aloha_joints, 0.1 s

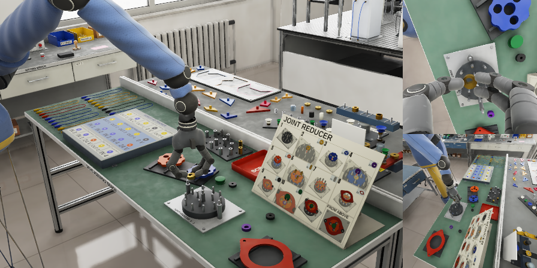R joints 33 129 -83 111 -40 17 133, 145 -894 116, 0 0 -100, 63 -77 0, 19, tips 0 -23 159, 15 18 160, -15 19 160. Torso joints 693. Base. Camera -1157 -1422 905, 85 32 -41, 32 -94 -6
[0.570, 2.256, -1.448, 1.934, -0.701, 0.294, 2.314, 0.13, 0.000, -0.023, 0.159, 0.015, 0.018, 0.160, -0.015, 0.019, 0.160, 0.693, 0.000, 0.000, 0.000]

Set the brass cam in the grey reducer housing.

[0.592, 2.241, -1.487, 1.863, -0.702, 0.316, 2.389, 0.03, 0.000, -0.020, 0.158, 0.015, 0.016, 0.159, -0.015, 0.016, 0.158, 0.693, 0.000, 0.000, 0.000]
